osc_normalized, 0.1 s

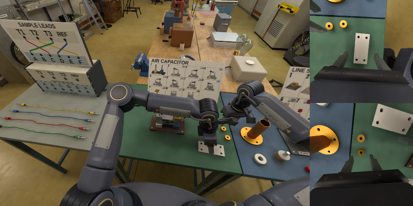R 484 -306 67, 0 0 -100, -25 97 0, 49. L 364 -205 65, -2 -33 -94, -100 6 0, 80. Base. Camera 52 9 630, 68 10 -73, 14 -99 0

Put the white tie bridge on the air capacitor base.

[0.000, 0.000, 0.000, 0.000, 0.000, 0.000, 0.11, -0.002, -0.013, -0.036, 0.001, 0.001, -0.007, -0.46, 0.000, 0.000, 0.000]
